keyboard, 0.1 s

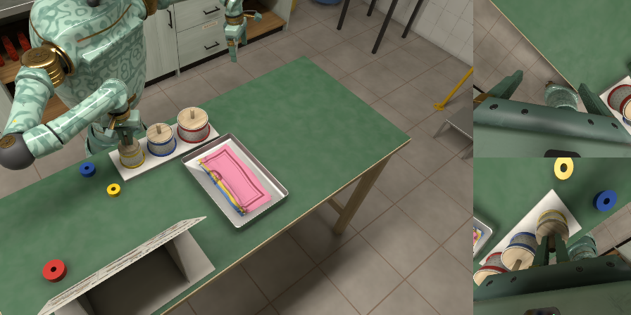R -314 945 773, 0 100 0, -99 0 -11, 13. L 53 889 1203, 17 98 -6, -34 0 -94, 110. Base. Camera 1905, 4 80 60, 100 -5 0

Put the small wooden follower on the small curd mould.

R> f2 x6
